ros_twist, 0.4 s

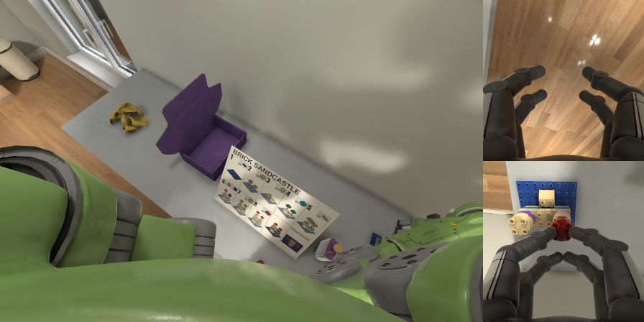R 273 -539 136, -1 1 -100, 32 95 1, 15, tips 19 -16 147, 18 15 147, -18 7 144, -18 -8 144. L 36 505 221, 0 0 -100, -100 0 0, 46, tips 18 31 147, 18 -31 147, -18 -31 147, -18 31 147. Base. Camera 93 11 879, 45 8 -89, 17 -98 0

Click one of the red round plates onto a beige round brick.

right_twist: {linear: {x: 0.002, y: 0.001, z: -0.026}, angular: {x: 0.01, y: 0.01, z: 0.01}}
right_gripper: {position: 0.000}
right_thumb: {thumb_x: 0.000, thumb_y: 0.000, thumb_z: 0.000}
right_index: {index_x: 0.000, index_y: 0.000, index_z: 0.000}
right_middle: {middle_x: 0.000, middle_y: 0.000, middle_z: 0.000}
right_ring: {ring_x: 0.000, ring_y: 0.000, ring_z: 0.000}
left_twist: {linear: {x: 0.000, y: 0.000, z: 0.000}, angular: {x: 0.00, y: 0.00, z: 0.00}}
left_gripper: {position: 0.046}
left_thumb: {thumb_x: 0.000, thumb_y: 0.000, thumb_z: 0.000}
left_index: {index_x: 0.000, index_y: 0.000, index_z: 0.000}
left_middle: {middle_x: 0.000, middle_y: 0.000, middle_z: 0.000}
left_ring: {ring_x: 0.000, ring_y: 0.000, ring_z: 0.000}
cmd_vel: {linear: {x: 0.000, y: 0.000}, angular: {z: 0.000}}
